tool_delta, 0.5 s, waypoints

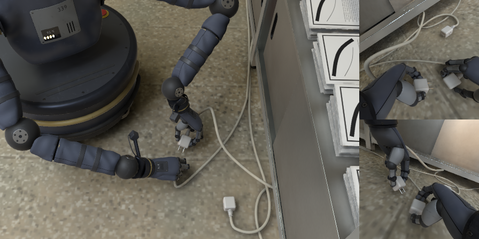R 2 1247 678, 23 90 36, 97 -24 -2, 41, tips 15 18 124, 23 76 126, 6 73 126, -10 40 66, -22 39 60. L 35 1217 767, -30 94 -18, -95 -29 8, 31, tips 14 -27 124, 24 -73 125, 7 -75 125, -10 -43 56, -22 -42 51. Camera 1273, 1 82 57, 100 -2 0

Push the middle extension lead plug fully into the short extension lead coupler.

R498500504500500500479t501520496i499487498m500489497r500500498l501500498 L500500500501501499485t505465484i498520494m499521493r500500500l500500500
